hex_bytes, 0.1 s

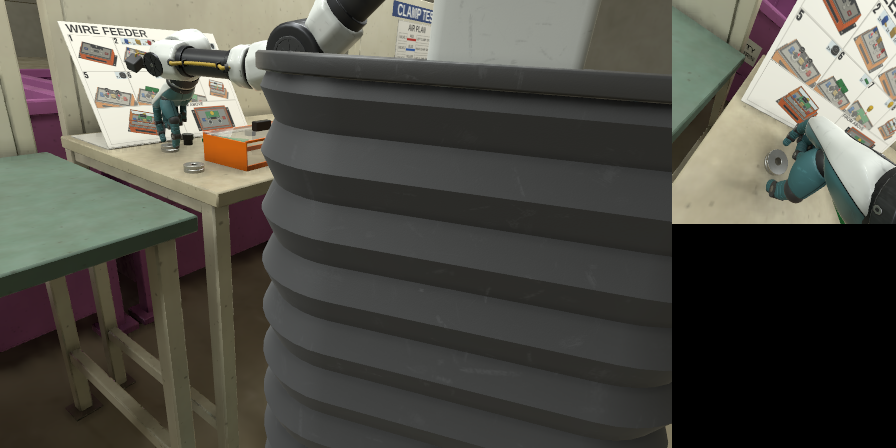R -377 211 968, 0 100 0, -68 0 74, 38, tips 15 10 124, 15 83 125, 7 44 74, -10 40 66, -21 39 60. Base. Camera 1089, 2 38 92, 100 -6 0

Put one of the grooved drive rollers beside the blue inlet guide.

7FD803820800800800981800800800800800800800800800800800800800800800800800800
